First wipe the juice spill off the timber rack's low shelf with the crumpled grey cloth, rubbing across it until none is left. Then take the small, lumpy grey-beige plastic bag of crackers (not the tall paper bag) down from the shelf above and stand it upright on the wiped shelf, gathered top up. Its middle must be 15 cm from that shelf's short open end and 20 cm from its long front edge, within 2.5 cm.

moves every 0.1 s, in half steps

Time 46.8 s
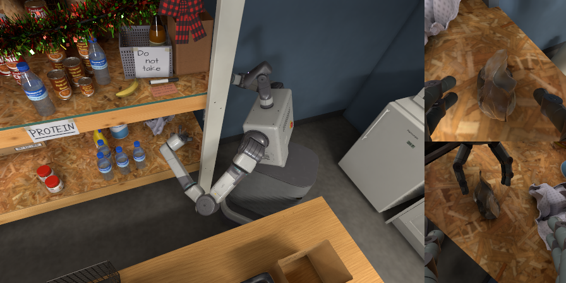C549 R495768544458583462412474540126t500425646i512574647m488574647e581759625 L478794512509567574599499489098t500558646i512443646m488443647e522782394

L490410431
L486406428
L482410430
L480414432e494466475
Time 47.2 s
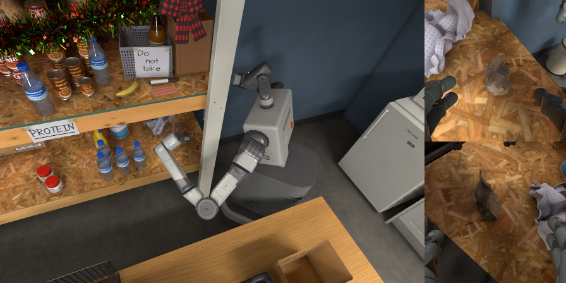C549 R495768544458583463412474540126t500425646i512574647m488574647e581759625 L475775497509567574599499489098t500558646i512443646m488443647e521772384

L485432446
L490450459
L496472478
L499486492
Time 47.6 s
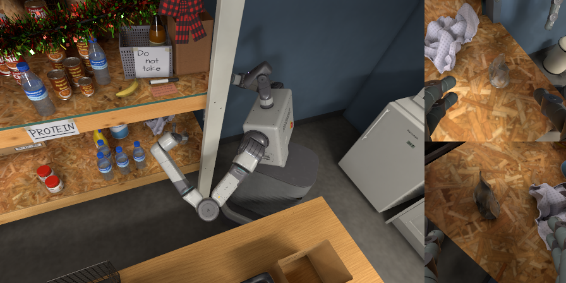C549 R495768544458583463412474540126t500425646i512574647m488574647e581759625 L472766490509567574599499489098t500558646i512443646m488443647e521768381

hold
hold
hold
hold
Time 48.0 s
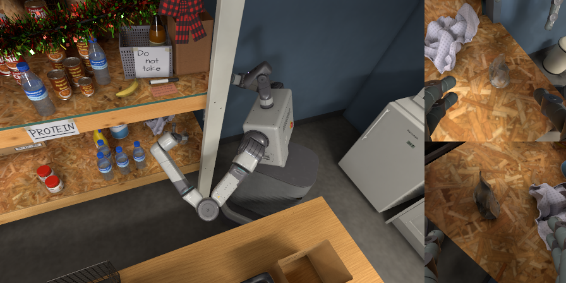C549 R495768544458583463412474540126t500425646i512574647m488574647e581759625 L472766490509567574599499489098t500558646i512443646m488443647e521768381

L502498500
L500500500
hold
hold
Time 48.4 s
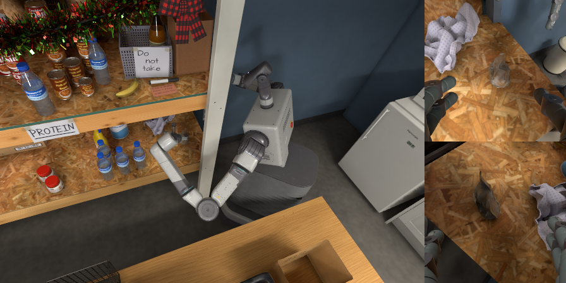C549 R495768544458583463412474540126t500425646i512574647m488574647e581759625 L472767490509567574599499489098t500558646i512443646m488443647e521768381

hold
L498498476496492500500
L495502447490484499500
L491504417486476497500
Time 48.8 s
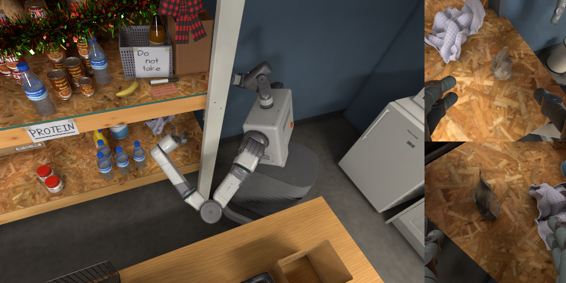C549 R495768544458583462412474540126t500425646i512574647m488574647e581759625 L471768483504570571600498496098t500558646i512443646m488443647e523765377

L491504401484470497500e551464446
L488504392482468496500e556480457
L488506388480466494500e553498471
L487506394482468494500
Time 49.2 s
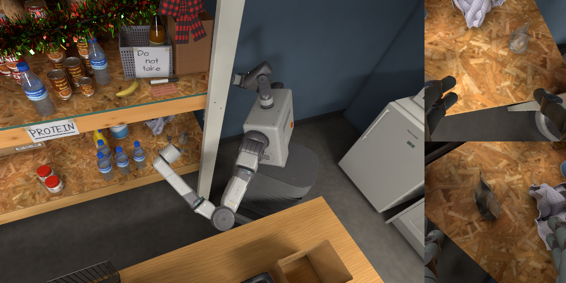C549 R495768544458583463412474540126t500425646i512574647m488574647e581759625 L467769460491578562598496520098t500558646i512443646m488443647e536761367

L489506401482470494500
L489502419484474497500
L493500441488482497500
L499500472494490499500
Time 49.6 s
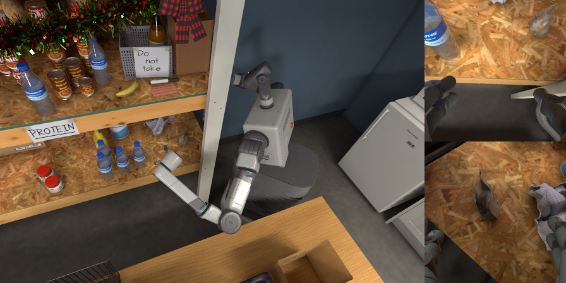C549 R495768544458583463412474540126t500425646i512574647m488574647e581759625 L465771444484583553593496536098t500558646i512443646m488443647e543764366

L501498490
L502496500498500500500
hold
hold
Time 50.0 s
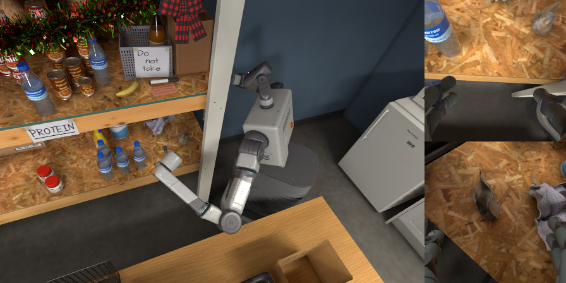C549 R495768544458583463412474540126t500425646i512574647m488574647e581759625 L465771444483584552593496537098t500558646i512443646m488443647e543764365

L483502488500494498500t500496500i500504501m500501500
L460508474498488496500t500491500i500509501m500507500
L435512462497482492500t500488500i500512500m500511500
L420516455497478492500i500511500m500511500
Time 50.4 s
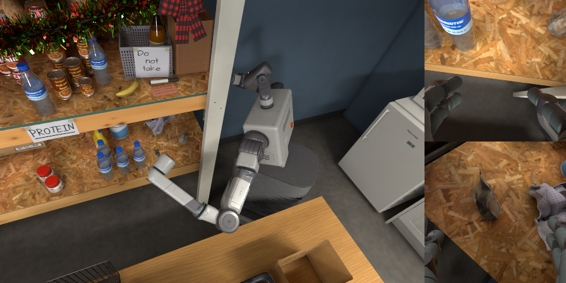C549 R495768544458583463412474540126t500425646i512574647m488574647e581759625 L455773438483585549589492545079t500548646i512453647m488451647e540761365

L412518448497476492500t500494500i500511500m500511500
L410520448497474490500t500496500i500511500m500511500
L412522448497472490500t500495500i500505500m500510500
L414530446495470490500t500494500i500505500m500505500e453438506
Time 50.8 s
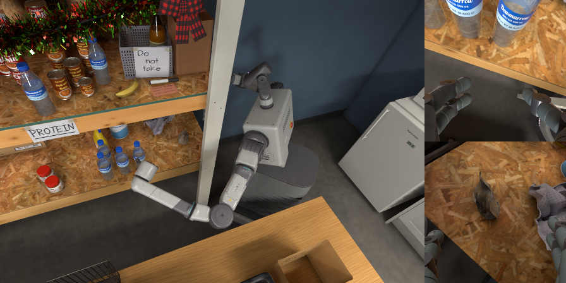C549 R495768544458583463412474540126t500425646i512574647m488574647e581759625 L438778429481588545580487559064t500543646i512462647m488462647e532749364

L423542445495468490500t500496500m500503500e454468516
L433552446495468490500t500495500e457508528
L446570451495468488500t500499500m500502500e463536533
L459580460495466488500t500495499i500504499m500505499
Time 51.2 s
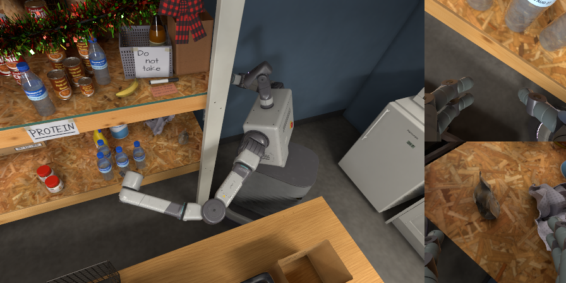C549 R495768543458583463412474540126t500425646i512574647m488574647e581759625 L421792415480591536560482578056t500538646i512465647m488465647e524747368

L475596466495466486500t500499500i500501500m500501500
L489596471495466488500t500498500
L506602476495468488500i500499500m500498500
L518604482495470490500
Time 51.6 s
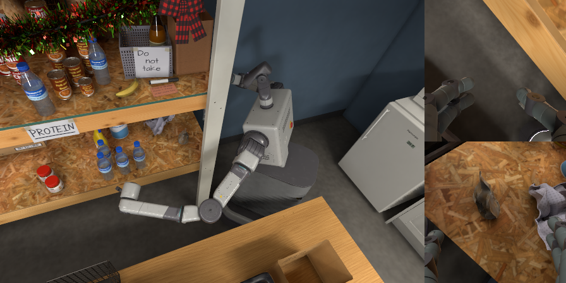C549 R495768544458583463412474540126t500425646i512574647m488574647e581759625 L419810410482594530541480589053t500536646i512466647m488466647e522754372

L523606486495472490500
L523602486495474490500
L527604488495474488500
L527604488495472490500
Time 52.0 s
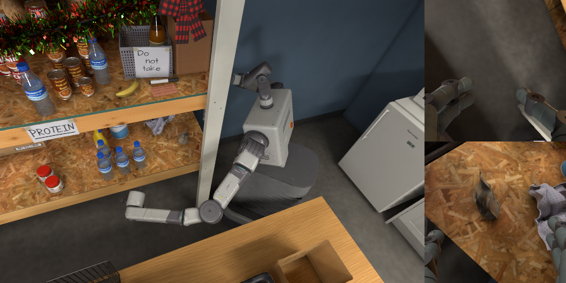C549 R495768544458583463412474540126t500425646i512574647m488574647e581759625 L424836406485596522518480596053t500536646i512466647m488465647e524760374

L527604488497472490500
L525604486497472490500e499550534
L525604486495474490500e496552540
L525602488495474490500
